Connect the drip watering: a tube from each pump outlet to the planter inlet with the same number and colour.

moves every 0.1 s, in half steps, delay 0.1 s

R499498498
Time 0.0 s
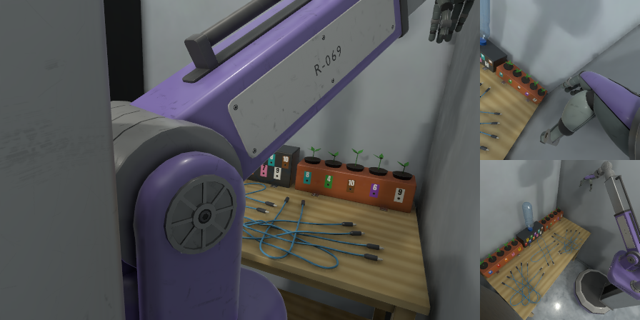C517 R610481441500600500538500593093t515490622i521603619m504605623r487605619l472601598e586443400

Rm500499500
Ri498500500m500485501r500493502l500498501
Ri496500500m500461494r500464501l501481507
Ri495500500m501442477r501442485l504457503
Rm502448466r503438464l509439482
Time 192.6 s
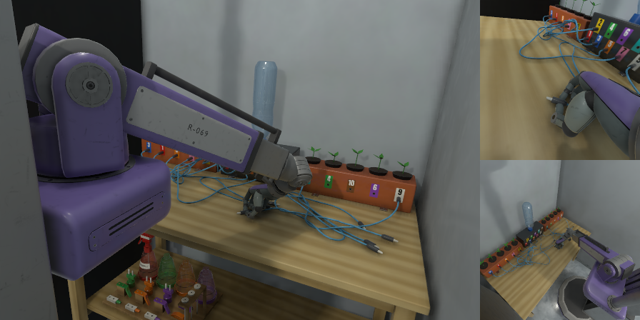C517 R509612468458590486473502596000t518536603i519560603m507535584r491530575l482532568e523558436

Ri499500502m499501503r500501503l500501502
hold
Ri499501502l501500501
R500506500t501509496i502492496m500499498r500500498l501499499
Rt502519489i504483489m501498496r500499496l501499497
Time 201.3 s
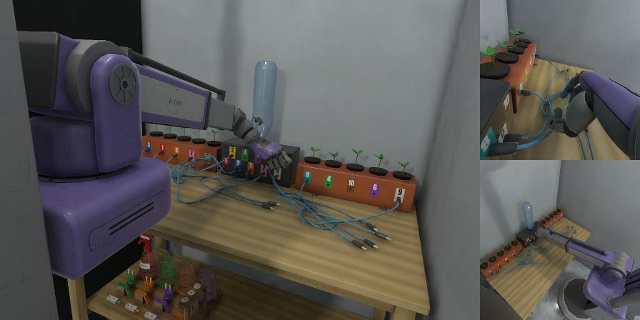C517 R540587503540591514562485423008t517528604i518567605m506535585r491532575l482532566e492541492

R542512448510538505500
R542514450510538505500
R543514454512536504500
R544514456511536502500
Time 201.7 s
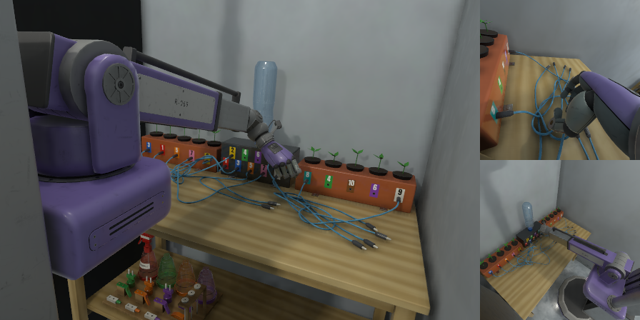C517 R548590493540591511540494408008t517528604i518567605m506536587r491532579l482532570e504542489

R542512454511536502500
R542512454511538502500
R543514454513538500500
R543514454512538498500
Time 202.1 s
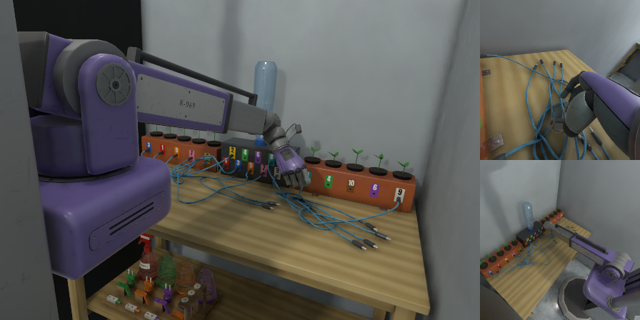C517 R557593484541591508515502401008t517528604i518567605m506536587r491532579l482532570e517542485

R543516454512536498500
R543516452512536498500
R542520450512538498500
R541522452510536499500
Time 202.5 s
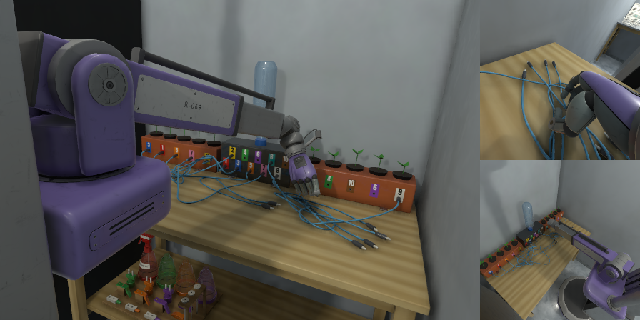C517 R566596474544590505490511401008t517528604i518567605m506536587r491532579l482532570e529544480

R531522462508528497500
R521518474504518499500
R508510487502510499500
R503504495
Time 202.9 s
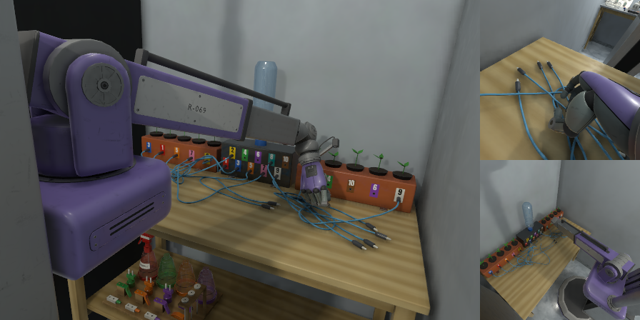C517 R571601468546589501473515405008t517528604i518567605m506536587r491532579l482532570e537547476

hold
hold
R500498500
B500503500
B501513500
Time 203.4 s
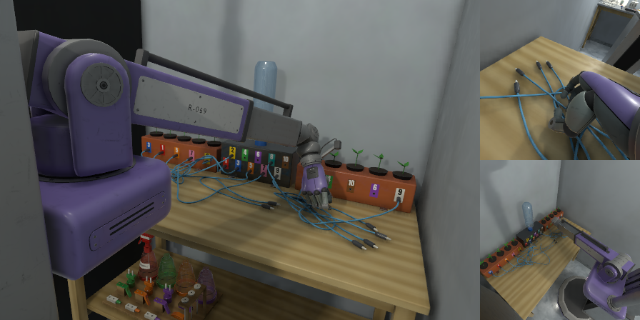C517 R572601468546589501472516405008t517528604i518567605m506536587r491532579l482532570e537547477

B502527500
B502542500
B502552500
B503560500
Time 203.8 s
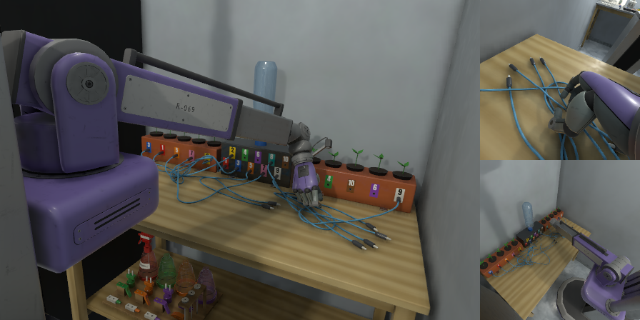C517 R560601473545589501472516405008t517528604i518567605m506536587r491532579l482532570e522547483

B504562499
B504560499
B503557500
B502549500
